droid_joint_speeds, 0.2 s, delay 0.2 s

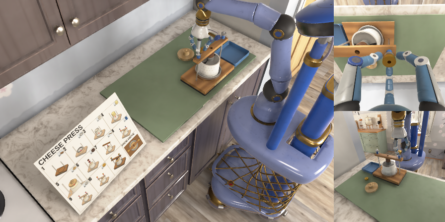R joints -37 5 -24 90 3 85 -46, 435 103 263, 0 1 -100, 51 86 1, 37, tips 0 -27 147, 23 13 147, -23 13 147. Torso joints 506. Base. Camera -229 1039 1231, 43 -45 -78, -74 -68 -1

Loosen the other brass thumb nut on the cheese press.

[-0.62, 0.03, -0.66, 0.00, 0.05, 0.01, 2.18, 0.74, 0.000, 0.000, 0.000, 0.000, 0.000, 0.000, 0.000, 0.000, 0.000, 0.000, 0.000, 0.000, 0.00]
